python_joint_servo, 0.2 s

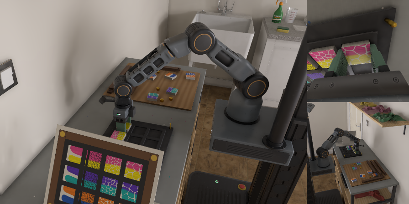R joints -24 46 84 0 50 23, 546 211 32, 0 0 -100, 1 -100 0, 52. Torso joints 489. Base. Camera 221 1071 737, 19 -82 -54, -97 -25 4
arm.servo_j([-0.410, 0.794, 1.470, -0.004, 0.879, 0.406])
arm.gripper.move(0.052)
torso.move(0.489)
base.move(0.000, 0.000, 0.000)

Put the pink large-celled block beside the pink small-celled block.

arm.gripper.move(0.066)
